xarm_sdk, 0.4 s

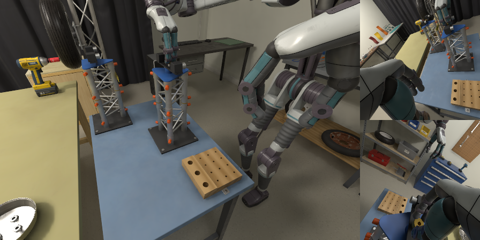R 603 -93 1098, 0 6 -100, 6 100 6, 17, tips 21 34 154, 34 69 155, 9 74 155. L 562 380 1133, 0 0 -100, -70 71 0, 48, tips 21 -24 153, 34 -92 155, 10 -93 155. Base. Camera 797 528 1283, -29 -75 -60, -93 36 -1
right.set_servo_cartesian([602.6, -93.3, 1098.1, 176.6, -0.2, 176.9])
right.set_gripper_position(125)
right.move_thumb(21.2, 33.7, 154.2)
right.move_index(34.0, 69.5, 155.2)
right.move_middle(9.4, 73.6, 154.6)
left.set_servo_cartesian([561.9, 380.1, 1133.4, -180.0, -0.2, -135.5])
left.set_gripper_position(345)
left.move_thumb(21.1, -23.7, 153.5)
left.move_index(34.1, -91.9, 154.7)
left.move_middle(9.6, -92.8, 154.6)
base.move(0.0, 0.0, 0.0)

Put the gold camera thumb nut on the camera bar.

right.set_servo_cartesian([602.8, -93.0, 1094.8, 176.6, -0.2, 176.9])
right.set_gripper_position(15)
right.move_thumb(23.1, 46.1, 151.8)
right.move_index(32.2, 62.6, 153.0)
right.move_middle(9.1, 68.6, 152.6)
left.set_servo_cartesian([561.8, 380.0, 1133.6, -179.9, -0.2, -135.5])
left.set_gripper_position(348)
left.move_thumb(21.0, -23.8, 153.5)
